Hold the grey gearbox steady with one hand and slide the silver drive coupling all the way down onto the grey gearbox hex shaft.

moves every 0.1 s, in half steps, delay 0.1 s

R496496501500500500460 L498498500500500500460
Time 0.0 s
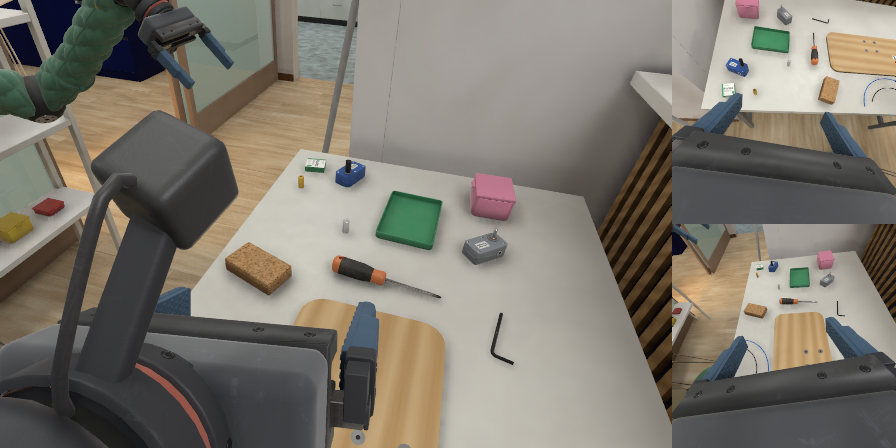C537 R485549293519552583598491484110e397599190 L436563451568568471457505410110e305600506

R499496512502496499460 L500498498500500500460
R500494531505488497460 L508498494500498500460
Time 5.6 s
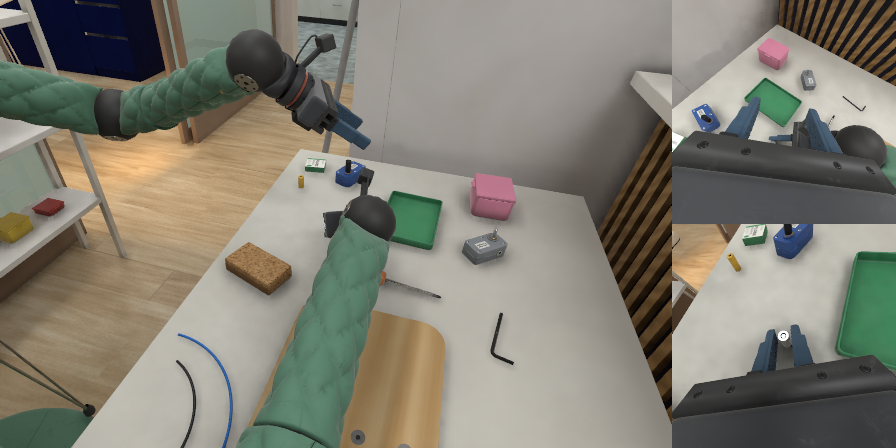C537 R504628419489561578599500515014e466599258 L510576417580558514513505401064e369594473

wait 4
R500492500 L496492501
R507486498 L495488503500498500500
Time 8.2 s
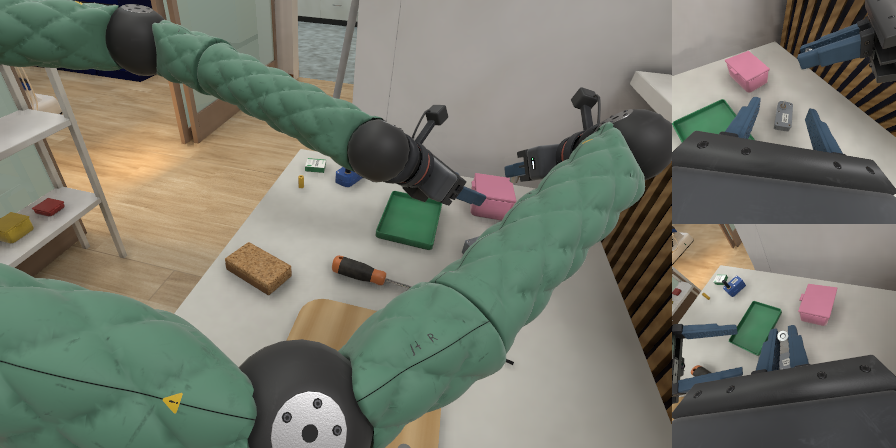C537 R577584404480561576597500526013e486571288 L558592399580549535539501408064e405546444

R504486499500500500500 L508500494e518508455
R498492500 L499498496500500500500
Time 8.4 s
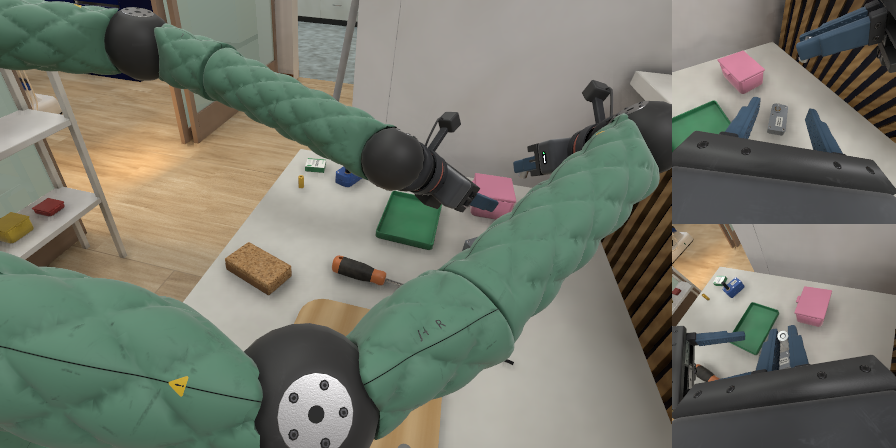C537 R579582404480562576597500526013e486569290 L562594397580548535540500409064e407545439

L498496500
hold
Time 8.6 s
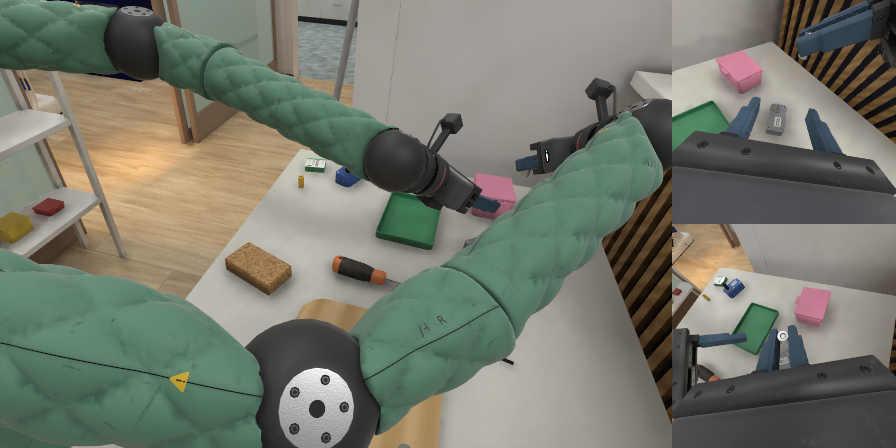C537 R579581404480561576597500526013e487569290 L562594397580548535540500408064e407545438

L496498499
R496504499e503504530 L496506499e507522473
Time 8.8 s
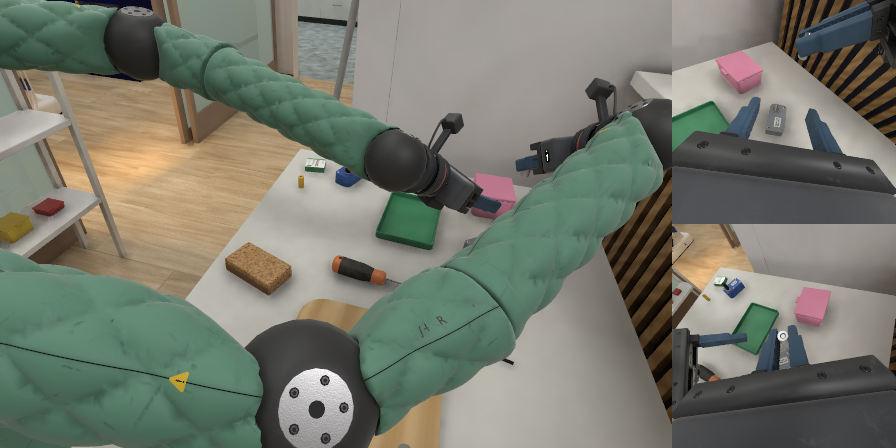C537 R579581404480561576597500526013e487569290 L562594397580548535540500409064e407545438

R496518499e503520530 L496518501e506536475
R496536499e503534530 L496534501e506552475
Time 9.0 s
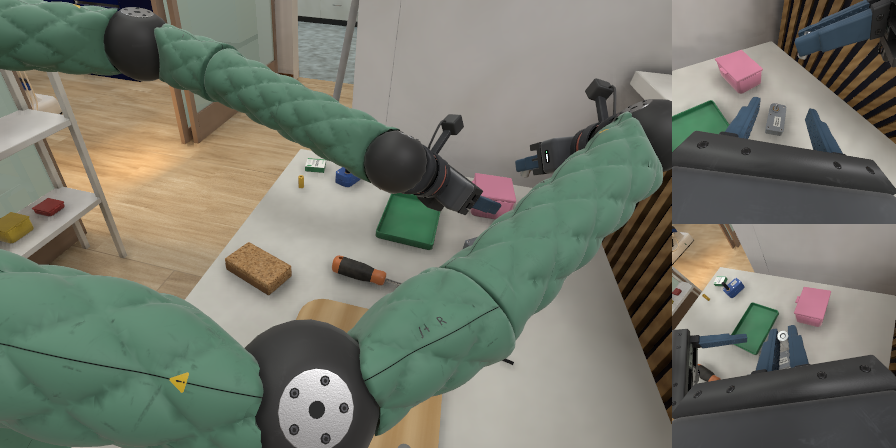C537 R579582404480561576597500526013e487570290 L562595397580548535540500408064e407546438

R498548501e501540529 L496546499e507560473
R498546501e501540527 L496546499e507558473
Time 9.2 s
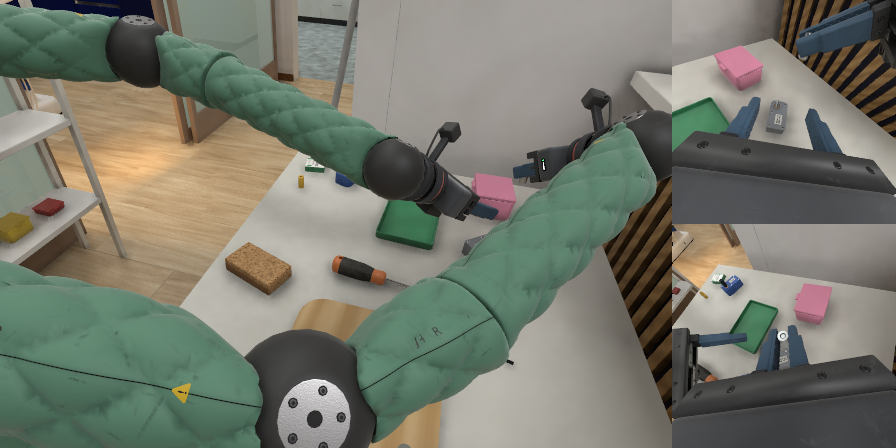C537 R579586403480562576597500526013e486573291 L562598397580548535540500409064e407550438

R496536499e503538528 L496538499e506552475
R496528499e503534528 L496532499e506550475
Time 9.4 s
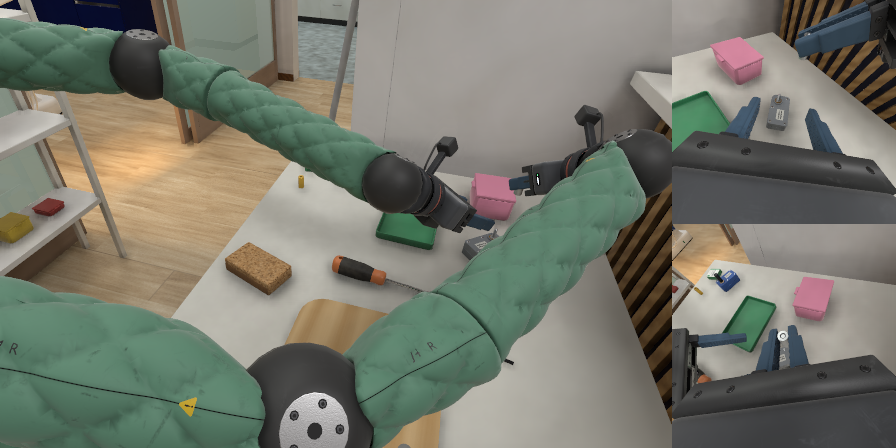C537 R579592404480561576597500526013e486578291 L562604397580548535540500409064e407555437

R496530499e503534528 L496532499e506552475
R496534499e503536528 L496534501e506552475
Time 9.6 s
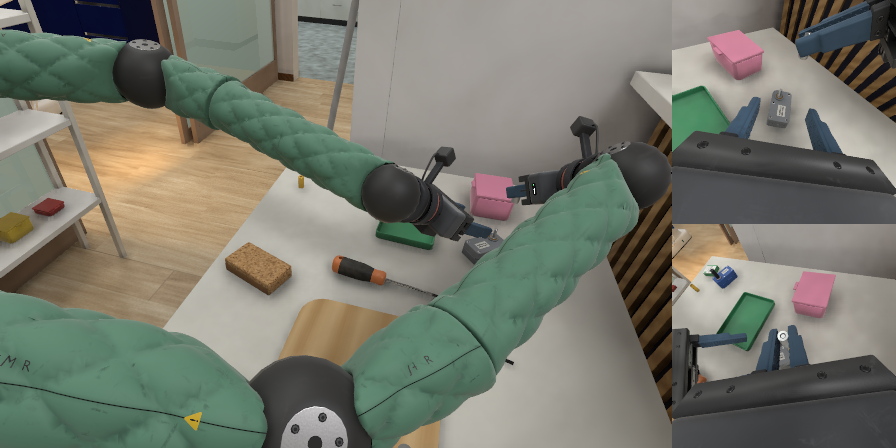C537 R579596404480561576597500526013e486582291 L562609397580548535540500409064e407559438

R496534499e501536527 L496534501e506552475
R498528501e503532528 L498528500e506546475
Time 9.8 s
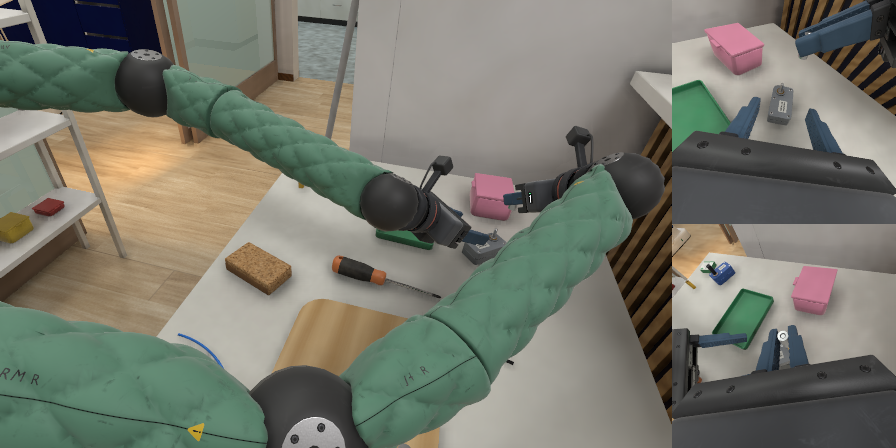C537 R579600404480562576597500526013e486587291 L562613397580548535540500409064e407563437

R498518501e505528528 L496518499e508540477
hold
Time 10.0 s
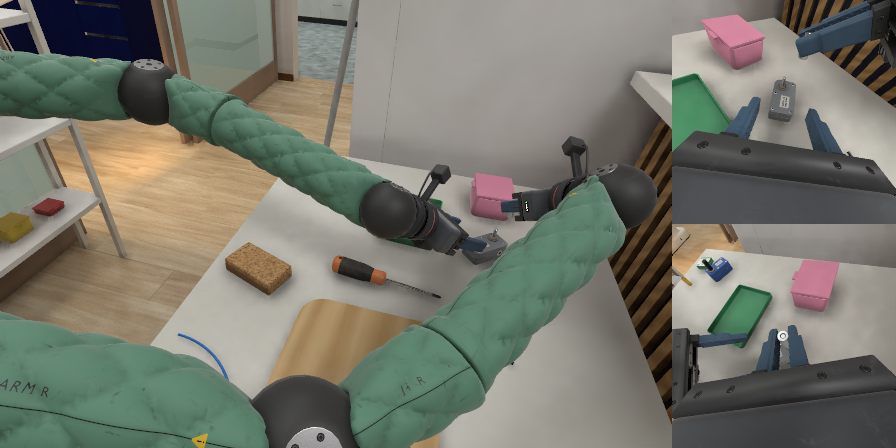C537 R579604404480561576597500526013e486591291 L562617397580548535540500409064e407567437

hold
hold
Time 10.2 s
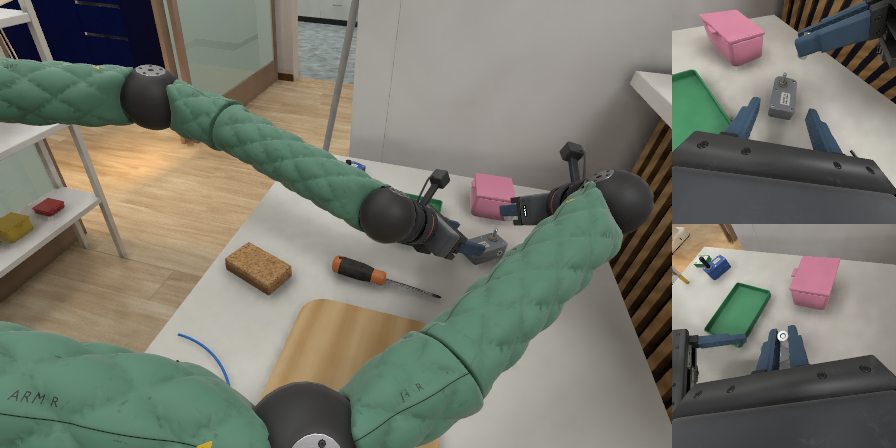C537 R579605404480561576597500526013e487593291 L562618397580548535540500409064e407569438

hold
hold
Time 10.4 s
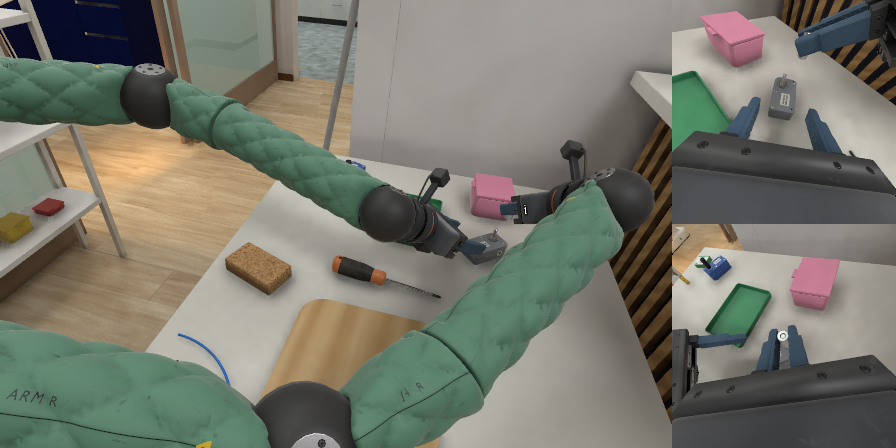C537 R579605404480561576597500526013e487592291 L562617397580548535540500409064e407569438

R495508505 L505510503
R491516510 L513522507
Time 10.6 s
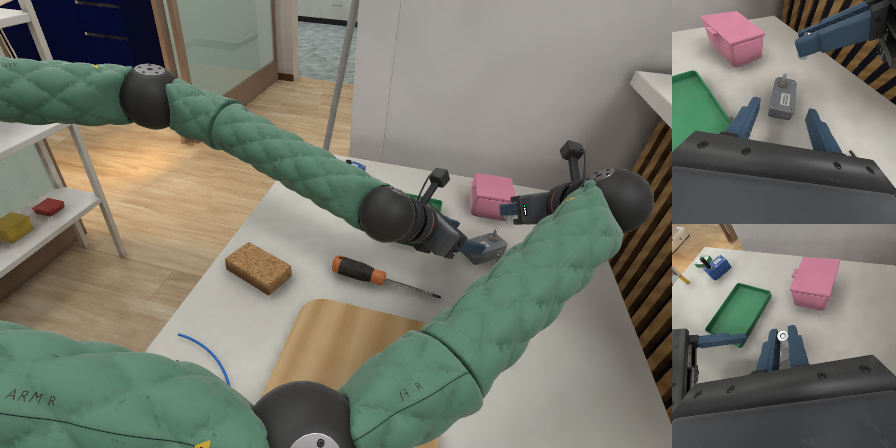C537 R579605404480561576597500526013e487592291 L562617397580548535540500409064e407569438

R491520512 L516530508
R493518511 L518530511
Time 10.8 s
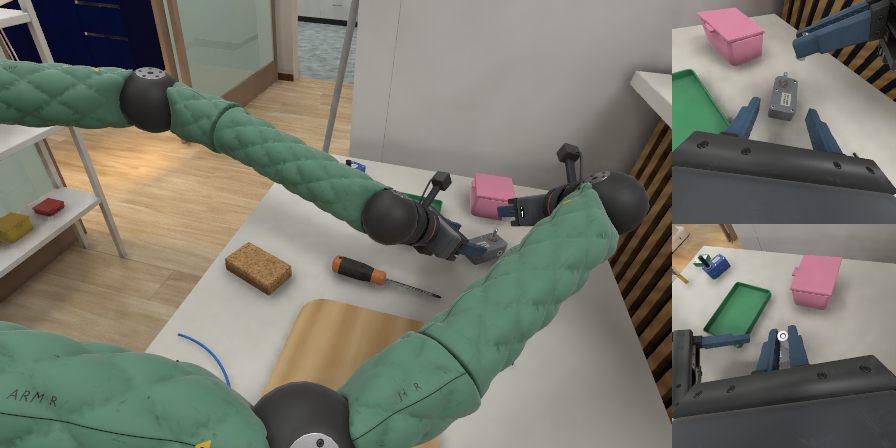C537 R579607405480561576597500526013e486593291 L564620398580548535540500409064e408570436

R493516511 L516528510500500500500
R493512511 L511522507
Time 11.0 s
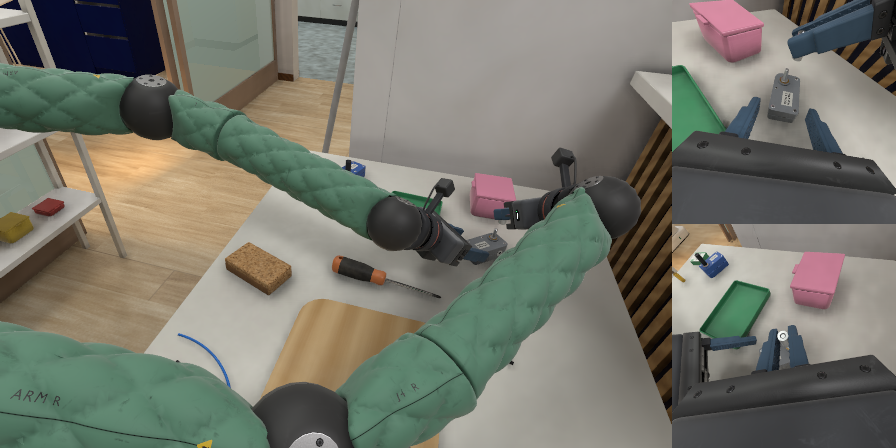C537 R578610406480561576597500526013e486595292 L566624399580548535540500409064e408573433

R494510509 L507518506
R495506505 L505510505
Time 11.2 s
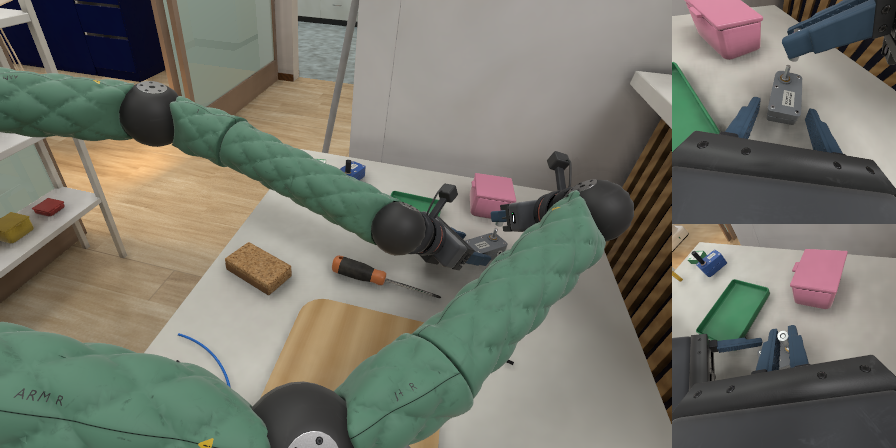C537 R578612407480561576597500526013e486595293 L568627399580549535540500408064e409575430

R496502501
L496498499
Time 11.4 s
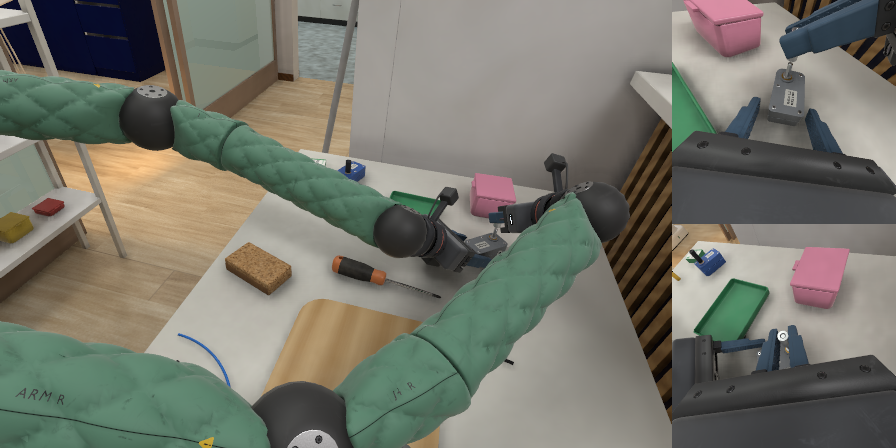C537 R577613408480561576597500526013e486596293 L569629400580549535540500409064e409576429

hold
L496496501
